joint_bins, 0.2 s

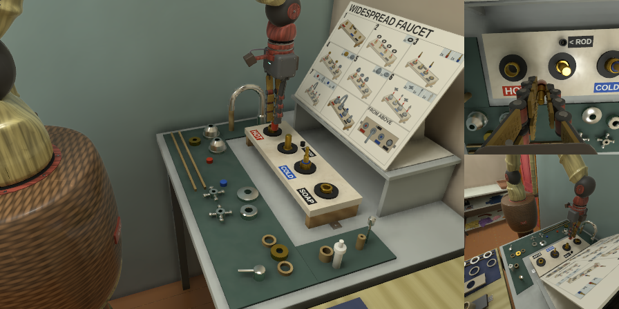R joints -26 29 27 81 0 44 12, 601 278 138, 0 -1 -100, 24 -97 1, 11. Torso joints 253. Camera 398 -597 599, 8 83 -55, 100 -10 -1

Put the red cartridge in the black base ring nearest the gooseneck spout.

119 138 123 115 128 135 137 15 128
